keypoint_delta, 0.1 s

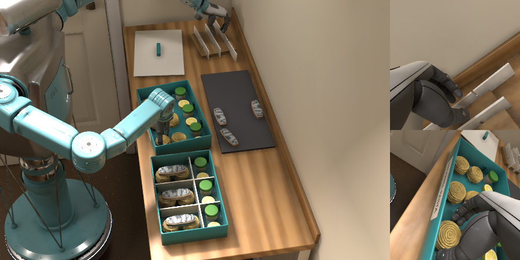R -109 1344 1282, -2 97 -24, 10 24 96, 58, tips 14 11 124, 21 83 125, 4 84 125. L 100 1298 1841, 8 100 3, -93 8 -36, 22, tips 16 -28 125, 21 -65 126, 4 -66 125. Base. Camera 1386, 0 71 70, 100 0 0

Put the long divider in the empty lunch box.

R504468493497501500502500510t501498500i500502500m500502500 L517509502512501504505499499t500500500i500500500m500500500 B500500500
